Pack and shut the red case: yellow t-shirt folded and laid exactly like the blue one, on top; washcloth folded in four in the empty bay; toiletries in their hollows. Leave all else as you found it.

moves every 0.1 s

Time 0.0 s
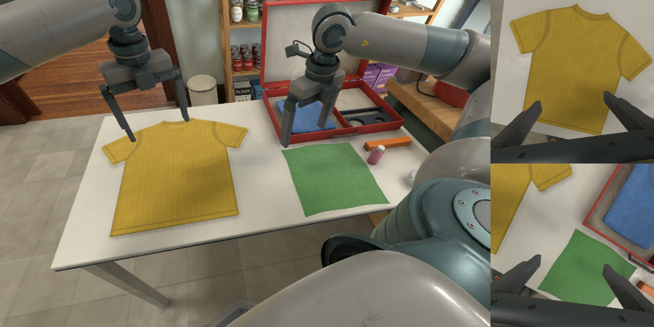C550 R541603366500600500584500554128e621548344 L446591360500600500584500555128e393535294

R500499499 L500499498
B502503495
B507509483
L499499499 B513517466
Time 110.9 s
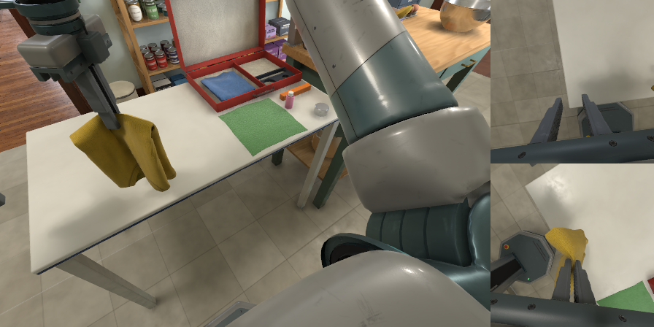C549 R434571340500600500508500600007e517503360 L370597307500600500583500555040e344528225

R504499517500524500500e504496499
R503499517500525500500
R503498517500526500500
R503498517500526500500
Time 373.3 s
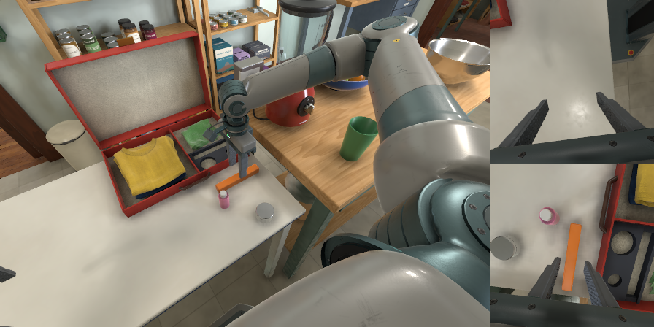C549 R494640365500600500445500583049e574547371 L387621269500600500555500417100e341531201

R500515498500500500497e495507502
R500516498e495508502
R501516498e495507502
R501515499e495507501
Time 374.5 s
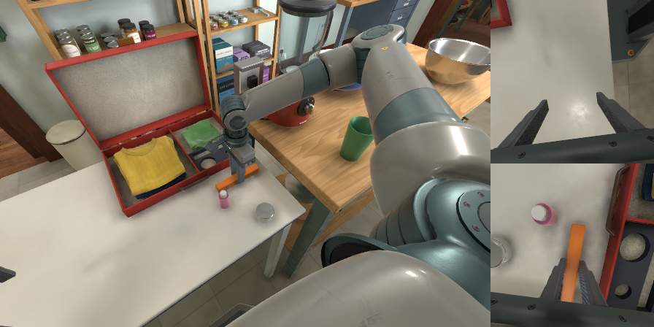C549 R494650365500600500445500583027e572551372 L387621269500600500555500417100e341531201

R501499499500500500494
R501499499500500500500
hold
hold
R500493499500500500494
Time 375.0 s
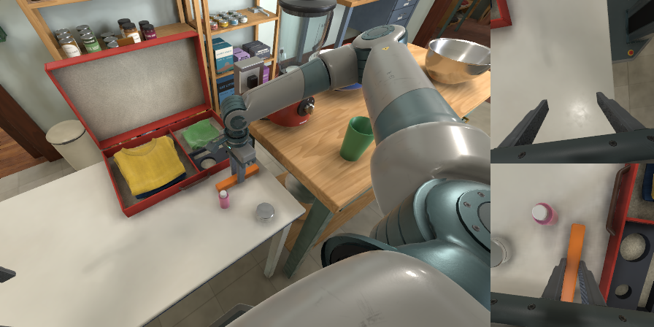C549 R494650365500600500444500583025e573551372 L387621269500600500555500417100e341531201

R500486500
R500481500
R500480500
R500480500
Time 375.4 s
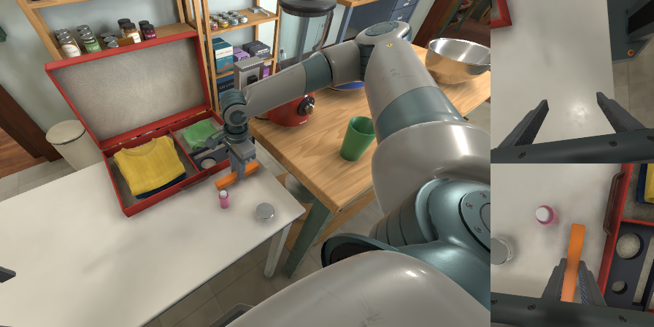C549 R494646365500600500444500583025e573549371 L387621269500600500555500417100e341531201

R499480501
R497480504
R495480507
R491479513
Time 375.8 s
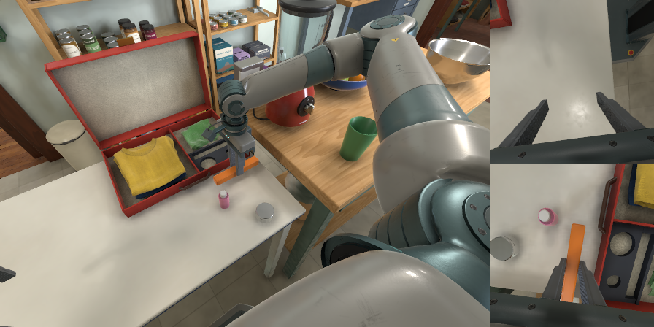C549 R493641366500600500444500583025e574546371 L387621269500600500555500417100e341531201

R487480518
R485483522
R482487526e481492504
R480492529
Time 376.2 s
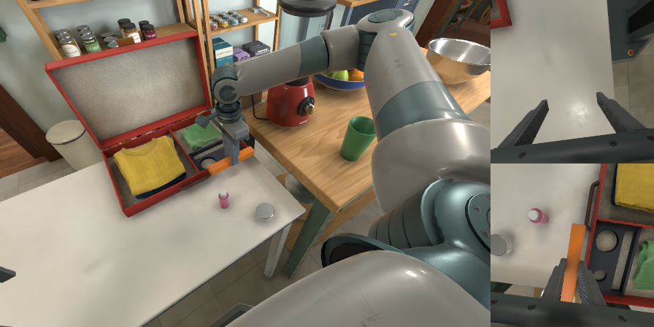C549 R488635373500600499444501583025e570543372 L387621269500600500555500417100e341532201

R478496531
R476499534
R474499536
R475500535
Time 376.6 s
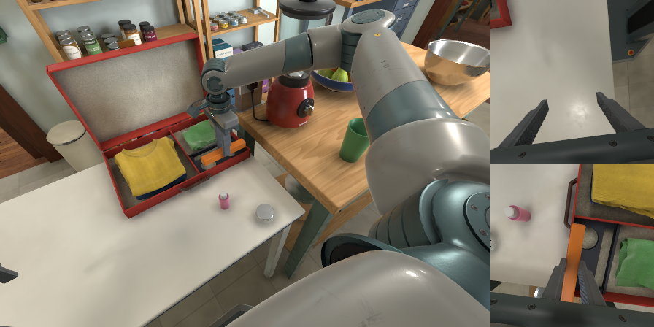C549 R481635383500600499444501583025e562545373 L387623269500600500555500417100e341532201

R477500532
R482501526
R485502521e479501501
R488505518
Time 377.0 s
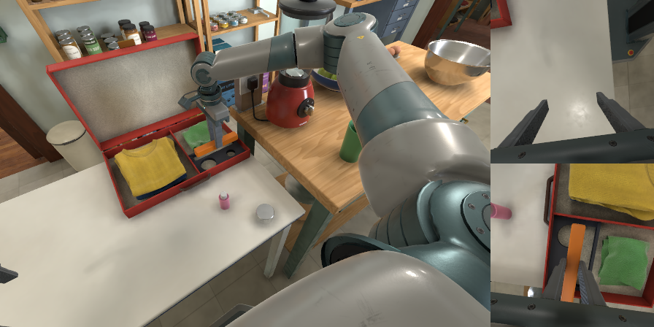C550 R475636392500600499444501583025e555546374 L387622269500600500555500417100e341532201

R489507516
R491509514
R492512512
R495514508
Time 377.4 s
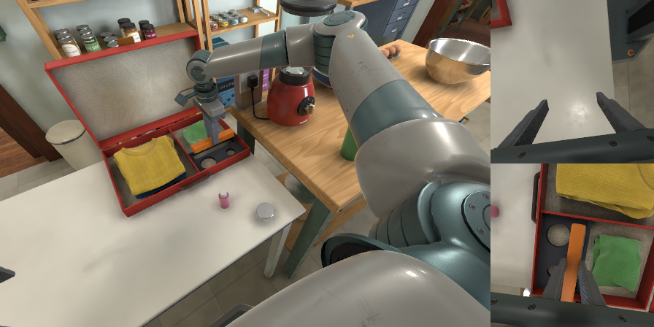C550 R471637397500600499444501583025e550546375 L387621269500600500555500417100e341531201

R497514506
R499510503
R499505501
hold
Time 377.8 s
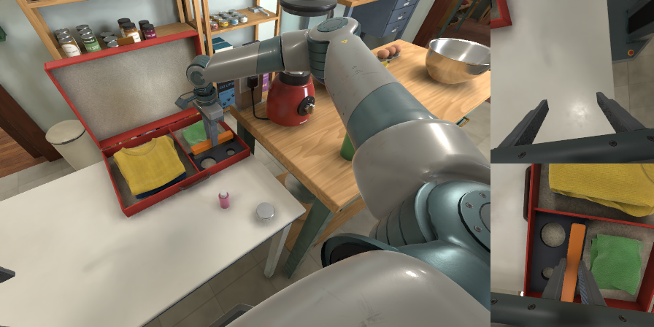C550 R470641399500600500444500583025e548548374 L387621269500600500555500417100e341531201

R500500499
hold
hold
R501502499
R501505499
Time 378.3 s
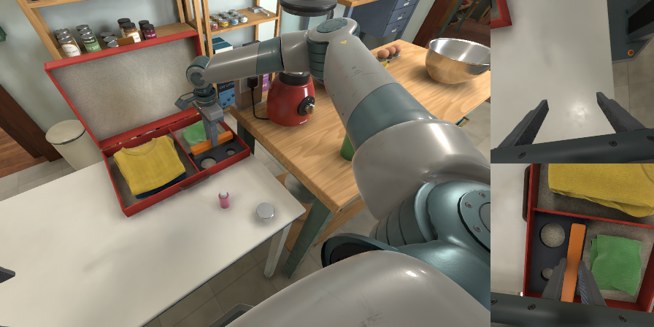C550 R470642399500600500444500583025e548548375 L387621269500600500555500417100e341531201

R501507499
R501507499
R501506499
R501506500
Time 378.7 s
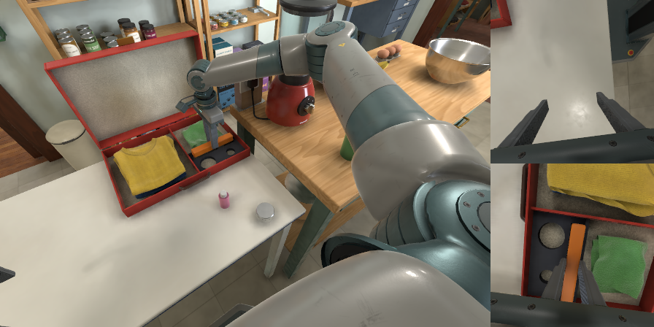C550 R470644399500600500444500583025e548550375 L387621269500600500555500417100e341531201

R501505500
R501505500
R501504499
R501504499
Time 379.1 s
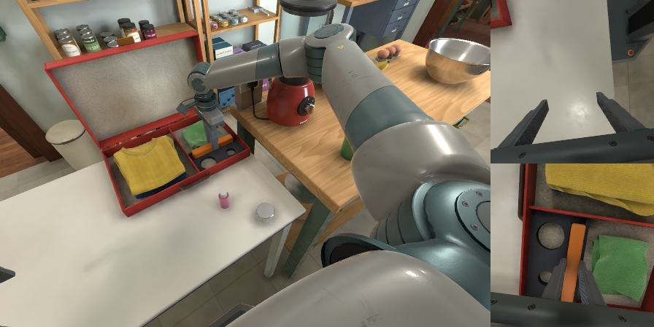C550 R470646399500600500444500583025e547551375 L387621269500600500555500417100e341531201

R501503499
R501503499
hold
hold
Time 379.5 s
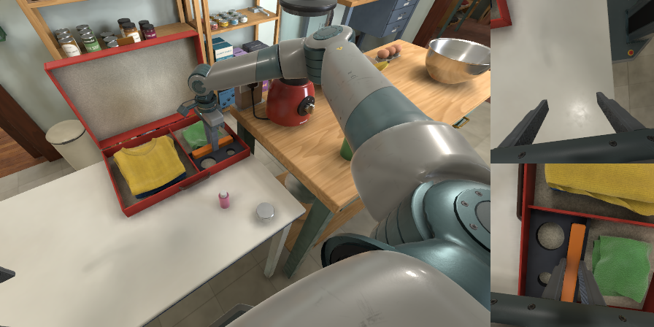C550 R470647399500600500444500583025e547552375 L387621269500600500555500417100e341531201

hold
hold
R501499499500500500511
hold
hold
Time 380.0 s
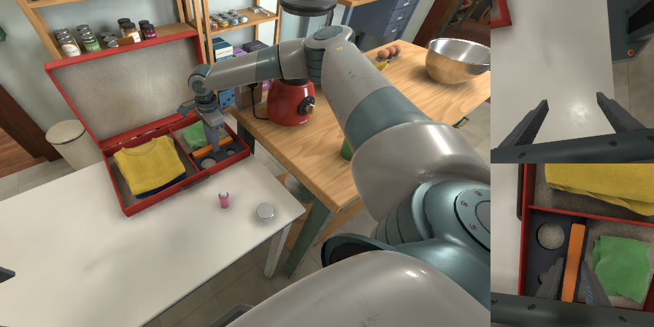C550 R470647399500600500444500583036e547552375 L387621269500600500555500417100e341531201

hold
R501496500
R501491500
R501486499500500500503
R501483499
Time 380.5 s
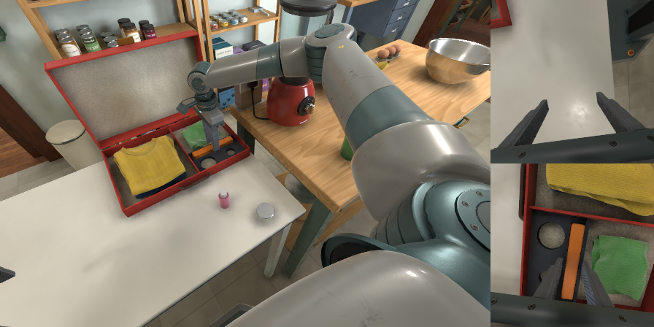C550 R470645399500600500444500583039e548551375 L387621269500600500555500417100e341531201

R501482499
R500482499e498490500
R500482498500500500503e498490500
R501482498e499490500
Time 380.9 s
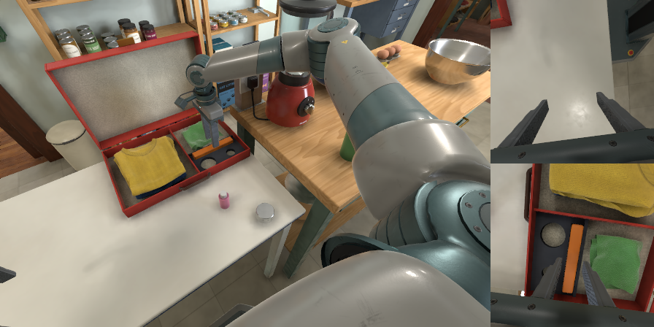C550 R470640399500600500444500583042e548548375 L387622269500600500555500417100e341532201

R502482495e501491500
R503480491e506489499
R505480483500500500505
R508480475
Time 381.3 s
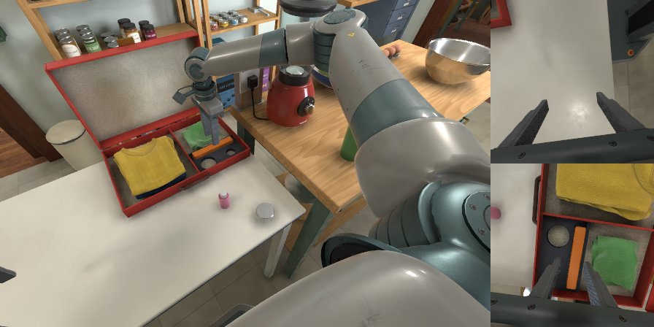C550 R471634395500600500444500583047e550544374 L387621269500600500555500417100e341531201

R510480468500500500503
R511483462
R512487459
R512491456e512493499
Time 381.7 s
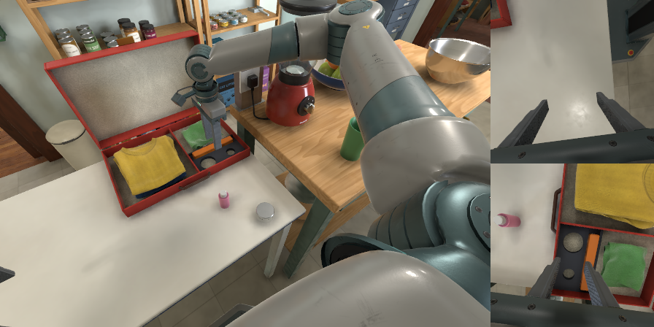C549 R474629386500600500444500583050e556541374 L387621269500600500555500417100e341531201

R512494452500500500503e511494499
R512496448e510494499
R512497444e508496499
R512497443e504496499
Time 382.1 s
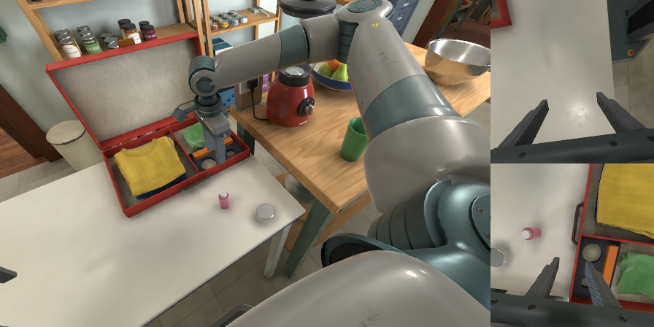C549 R477628368500600501445499583053e559539373 L387622269500600500555500417100e341532201

R512497446499500500503e500497499
R511498450
R510500457
R509501463
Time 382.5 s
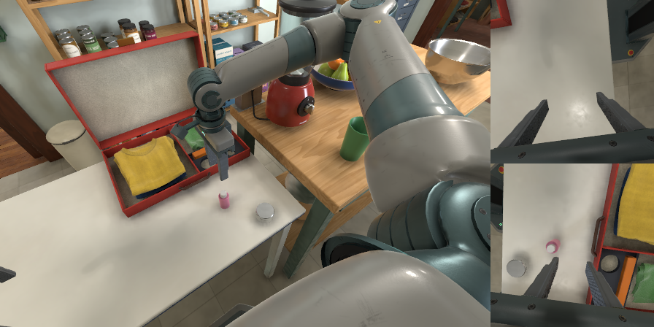C549 R480628353500600501445499583056e560538373 L387621269500600500555500417100e341531201

R508504469
R507507473
R507510477
R506512480
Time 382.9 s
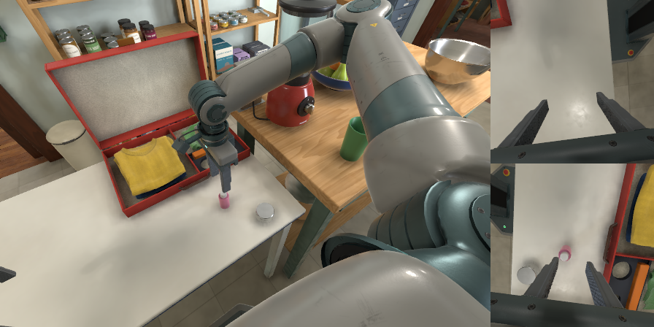C549 R482629345500600500445500583056e559540374 L387621269500600500555500417100e341531201

R505511485
hold
hold
hold
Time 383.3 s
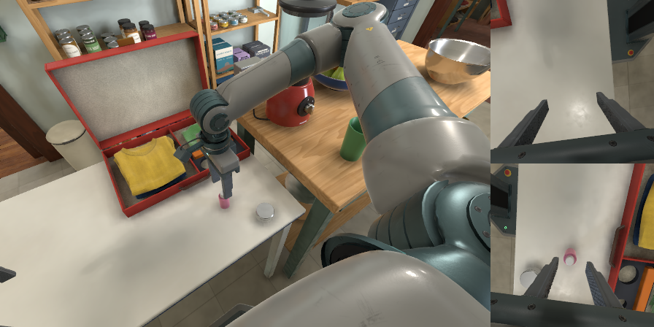C549 R483632342500600500445500583056e558541374 L387621269500600500555500417100e341531201

hold
hold
R502505498
R502511496500500500497
R503515496
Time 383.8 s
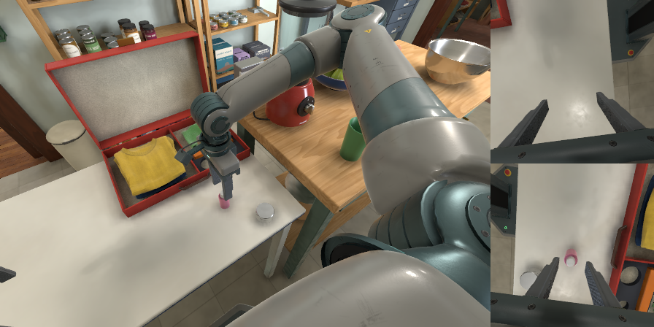C549 R483634341500600500445500583053e558542374 L387621269500600500555500417100e341531201

R502517496e496509501
R502517497
R501518498500500500496
R501518499
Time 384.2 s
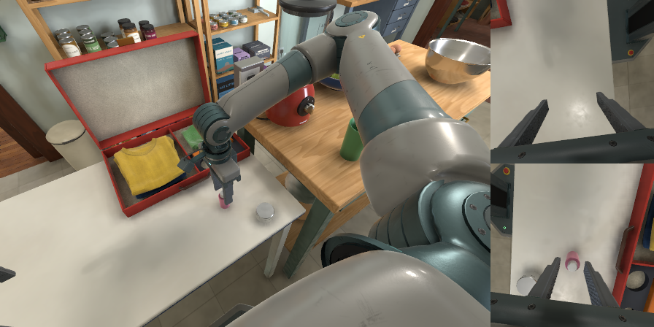C549 R484640340500600500445500583049e557545374 L387621269500600500555500417100e341531201

R501518500500500500497
R501518500
R501517499
R501512499
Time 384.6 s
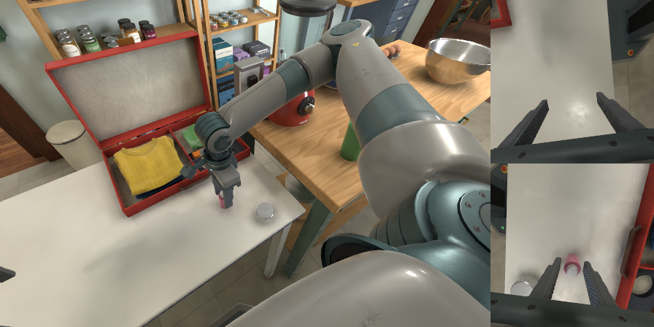C549 R484646341500600500445500583046e556549374 L387621269500600500555500417100e341531201

R501507499
hold
R501500500500500500496
hold
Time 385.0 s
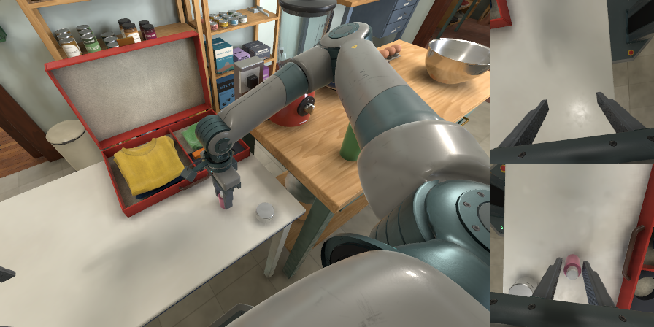C549 R484647340500600500445500583042e556551374 L387621269500600500555500417100e341531201

R501499500500500500496
hold
R500499499501500500496
hold
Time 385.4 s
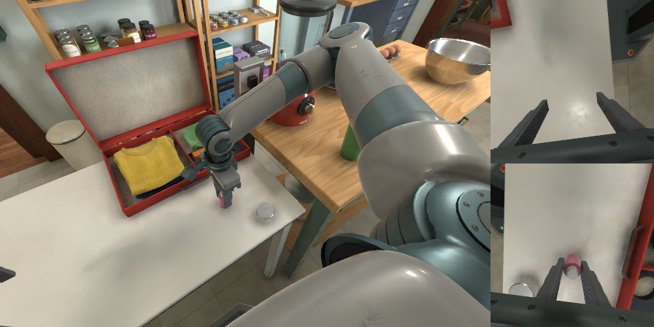C549 R484647341500600500445500583034e556550374 L387621269500600500555500417100e341531201

R501500499500500500496
R501500499
R501500499500500501496
hold
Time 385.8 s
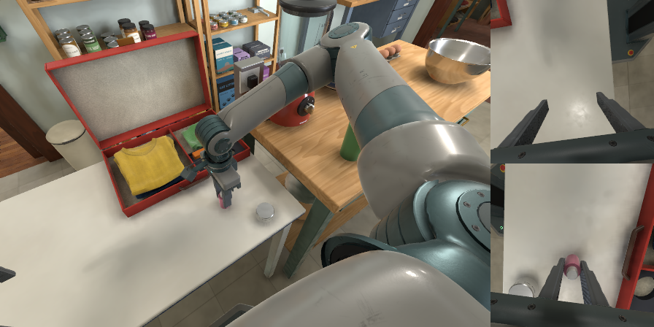C549 R484647341500600500445500583030e556550374 L387621269500600500555500417100e341531201

hold
hold
R501492500
R501484501
R501478503
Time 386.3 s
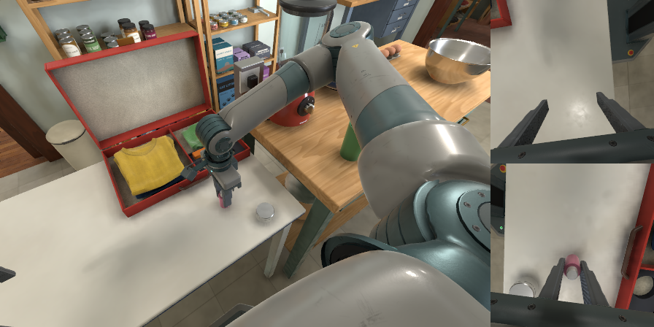C549 R484645340500600500445500583030e556550374 L387621269500600500555500417100e341531201

R501476505
R501477506
R501479509e505483499
R502481513e505485498
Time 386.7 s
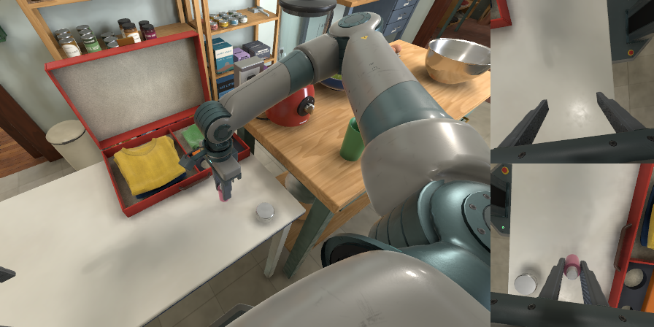C549 R484639342499600500445500583030e559545374 L387621269500600500555500417100e341531201

R502481520
R503482528
R503483537
R504486543
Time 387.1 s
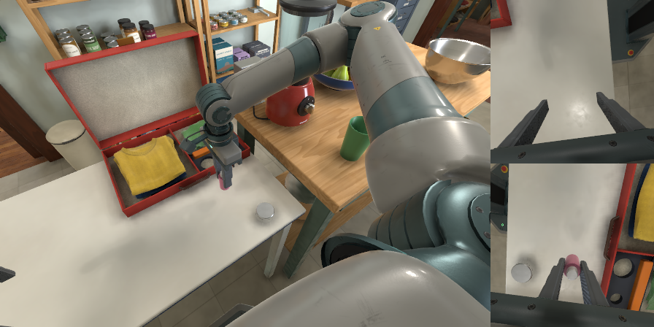C549 R484633350500600500445500583030e563541373 L387621269500600500555500417100e341531201

R504489546
R504493549
R503496552
R503499554e505499499
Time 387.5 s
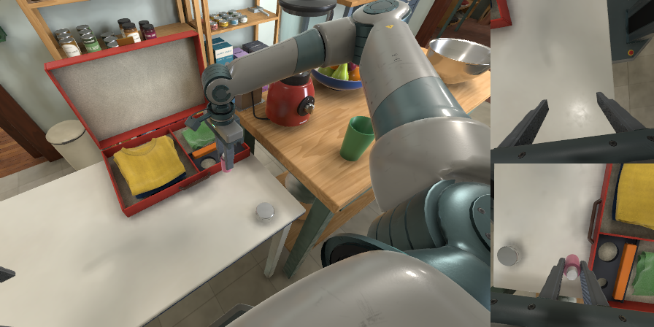C549 R485630366500600500444500583030e567540372 L387621269500600500555500417100e341531201

R503500555
R503501553
R502501548
R502503540
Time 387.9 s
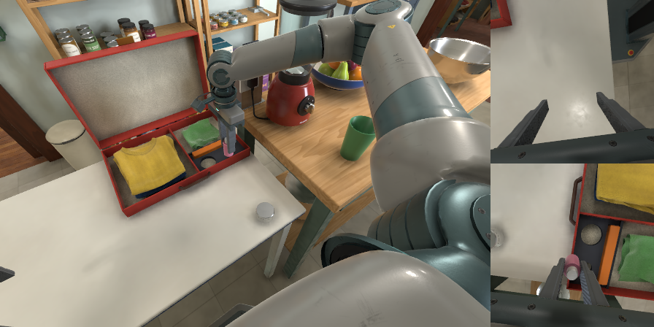C550 R486630383500600499445500583030e568540372 L387621269500600500555500417100e341531201

R501505533
R501508526
R501511519
R501513512
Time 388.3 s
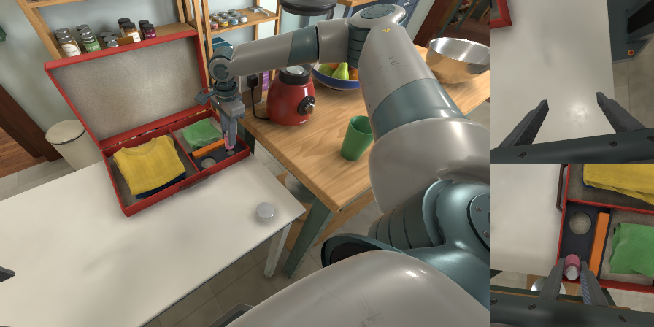C550 R486633392500600500445500583030e566542373 L387621269500600500555500417100e341531201

R501514507
R501515504
R501515502
R501511500
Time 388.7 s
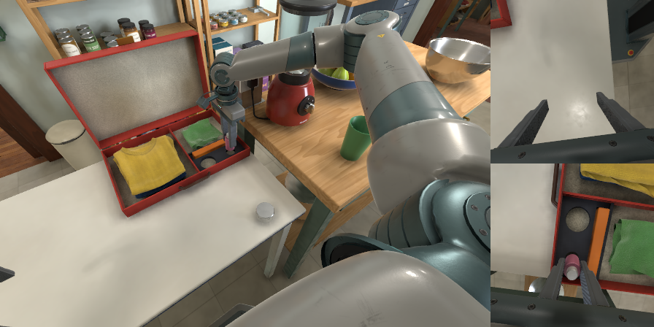C550 R487638394500600500445500583030e566545373 L387621269500600500555500417100e341531201

R501506499
hold
hold
hold
R501501500e495499501
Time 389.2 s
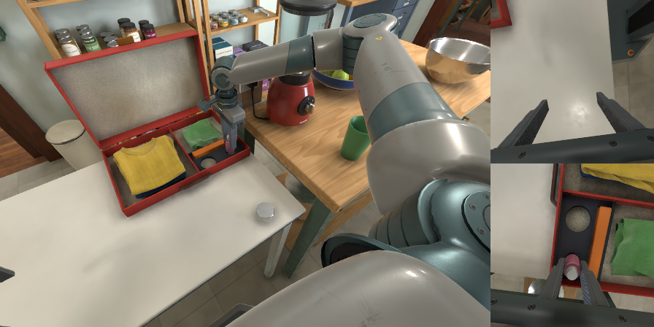C550 R487639394500600500445500583030e566546373 L387621269500600500555500417100e341531201

R501503500
R500505499
R500506499
R500506499
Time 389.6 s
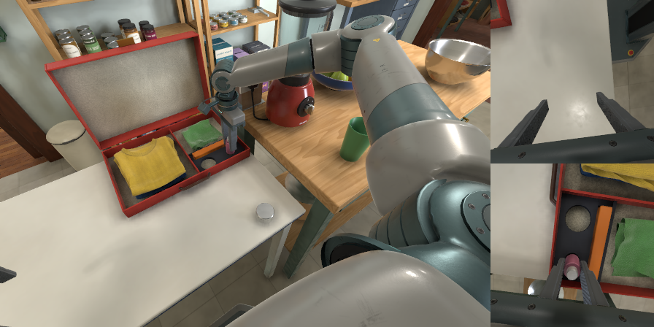C550 R487642394500600500445500583030e565547373 L387622269500600500555500417100e341532201

R501505499
R501505499
R501504499
R501504499
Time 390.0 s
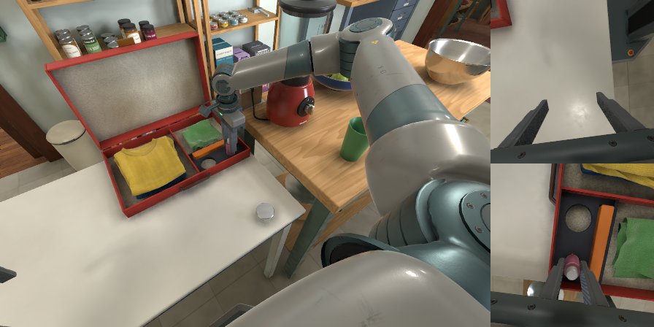C550 R487644394500600500445500583030e565548373 L387622269500600500555500417100e341532201

R500503499
R500503499
R500502499
hold
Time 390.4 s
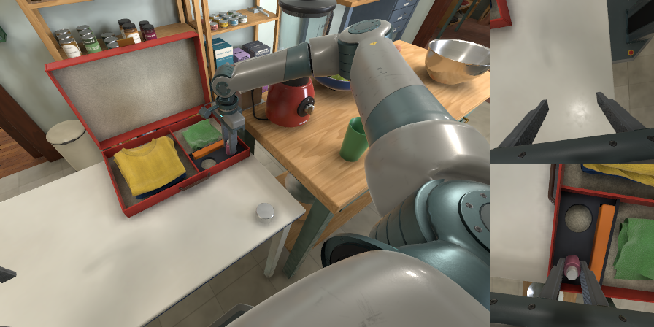C550 R487645394500600500445500583030e564549373 L387622269500600500555500417100e341532201

hold
hold
R501500499500500500512
hold
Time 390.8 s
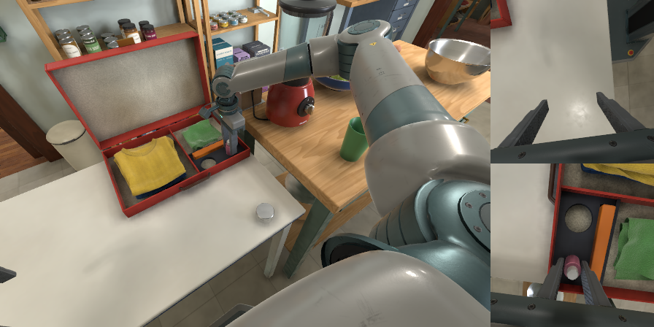C550 R487646394500600500445500583042e564549373 L387622269500600500555500417100e341532201

hold
R501499500
R501497500
R501490499
R501481499
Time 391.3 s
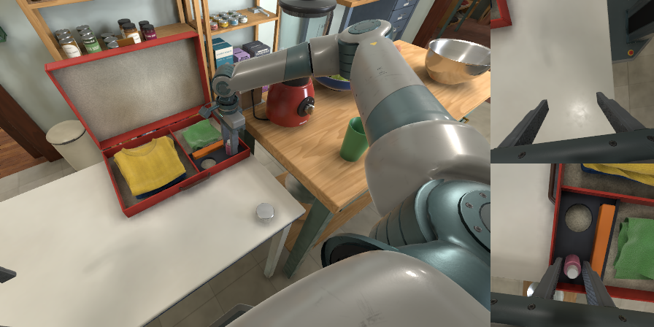C550 R487645394500600500445500583042e565549373 L387622269500600500555500417100e341532201

R500475499
R500472499
R501474499
R501476499e498488500
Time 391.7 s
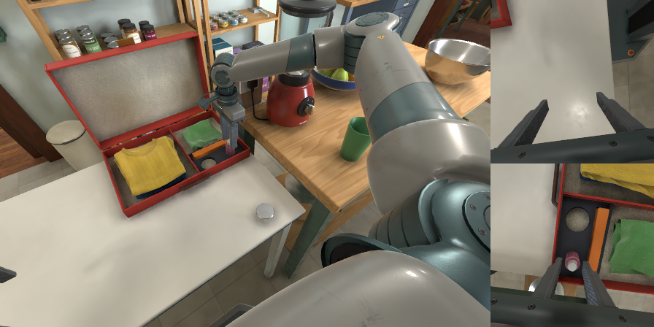C549 R487636394499600500445499583042e566545373 L387622269500600500555500417100e341532201

R501479500e497489500
R501481499500501499506e497489500
R502484497499506499500
R503486493499511499503
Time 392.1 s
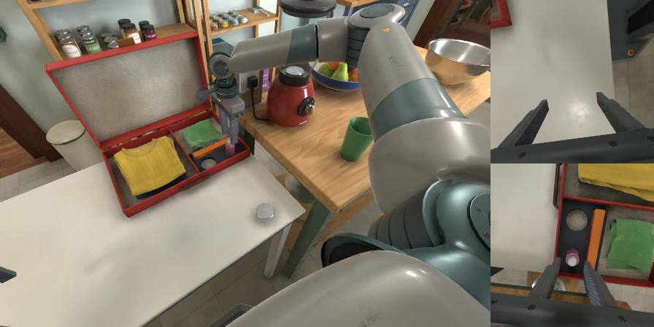C550 R487631394500600500446500584048e566542373 L387622269500600500555500417100e341532201

R506488488498516498500
R508489483498518498505
R510489478498519498500
R512490475498519498504
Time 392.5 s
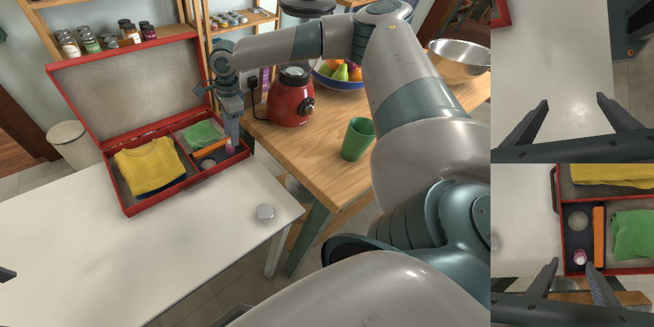C550 R489628389502600498464503593060e568540372 L387622269500600500555500417100e341532201

R513493472497519497500
R513495471497519497500e507496498
R513497470497520497500e506496498
R514499469498522496505e506496498
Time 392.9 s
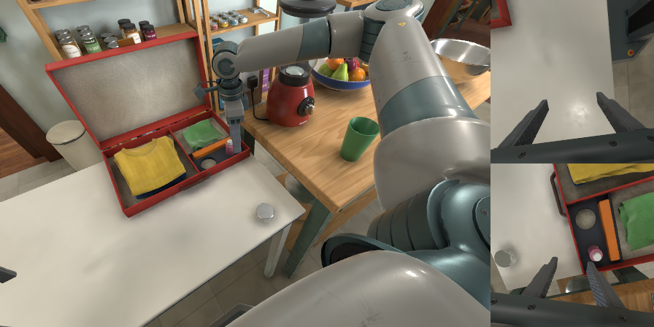C550 R493626380504600494485506599065e572538371 L387622269500600500555500417100e341532201

R515500467498522496500e506498498
R516502465498523496503e507500498
R517503463498522496500e507501498
R517504462498523496503e508502498
